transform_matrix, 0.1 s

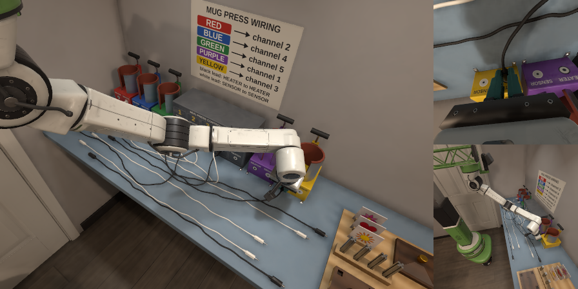R 828 -396 48, 42 0 -91, 0 100 0, 14. Base. Camera 228 -443 736, 63 36 -69, 55 -83 8
matrix: -0.908 -0.002 0.419 0.828 -0.002 1.000 0.002 -0.396 -0.419 0.001 -0.908 0.048; gripper: 0.014
base: 0.000 0.000 0.000

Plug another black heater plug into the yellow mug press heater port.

matrix: -0.906 -0.003 0.423 0.827 -0.002 1.000 0.001 -0.396 -0.423 0.000 -0.906 0.048; gripper: 0.027
